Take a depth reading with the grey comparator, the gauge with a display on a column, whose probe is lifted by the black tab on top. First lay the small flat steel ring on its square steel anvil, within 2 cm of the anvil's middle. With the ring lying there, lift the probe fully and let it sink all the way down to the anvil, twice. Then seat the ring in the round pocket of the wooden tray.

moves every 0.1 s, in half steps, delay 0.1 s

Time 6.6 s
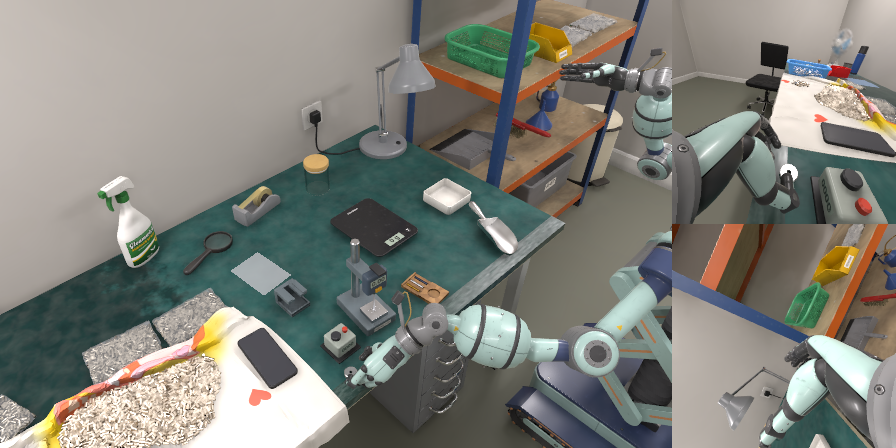C540 R663670609400497494494525597096t515488623i521606624m504606625r487607622e743741597 L501757430443576532549500587026t516481606i516425608m506457574r490459566e623733419

L503502499
L501506498
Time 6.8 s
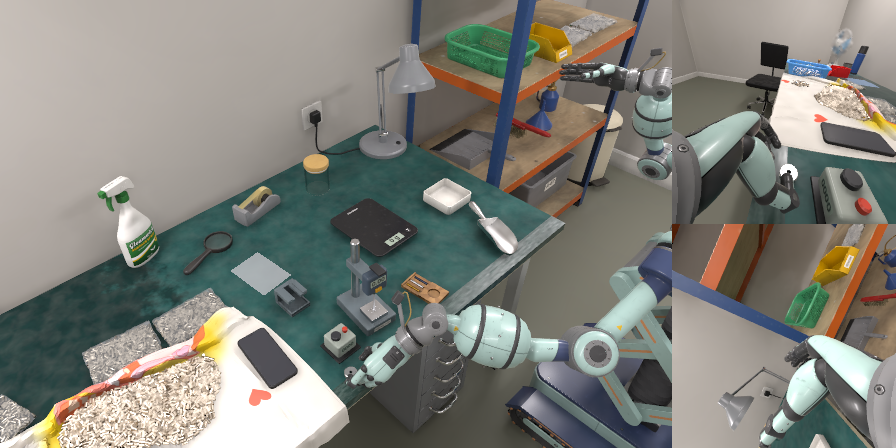C540 R663670609400497494494525597096t515488623i521606624m504606625r487607622e743741597 L501757430443576532549500587026t516481606i516425608m506457574r490459566e623733419

L499510497
L499510497
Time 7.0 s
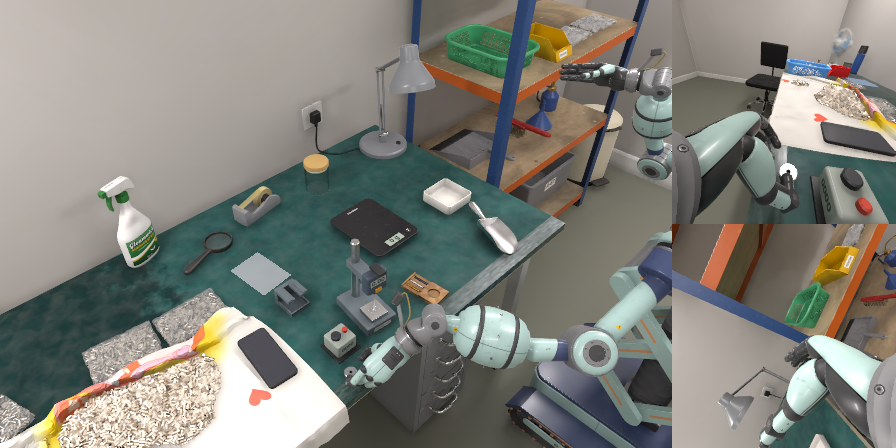C540 R663670609400497494494525597096t515488623i521606624m504606625r487607622e743741597 L500758430443576533550500587026t516481606i516425608m506457574r490459566e622733419

L498510499
L498508499
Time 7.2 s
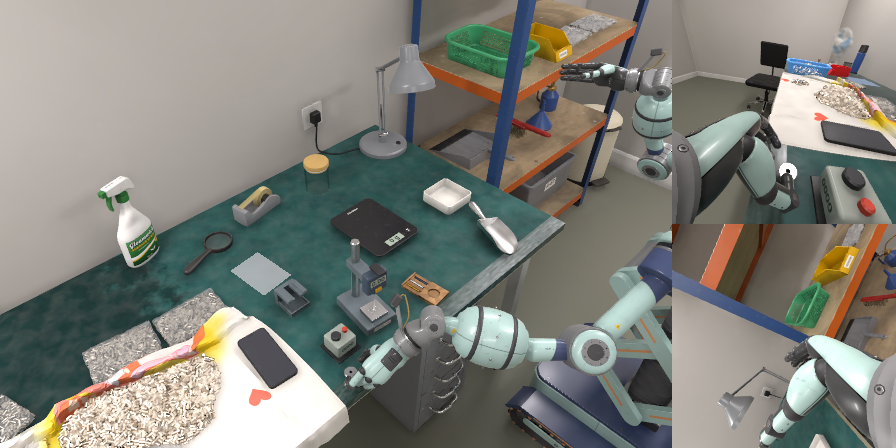C540 R663670609400497494494525597096t515488623i521606624m504606625r487607622e743741597 L500759430443576533550500587026t516481606i516425608m506457574r490459566e622733420

L498508499
L499510497
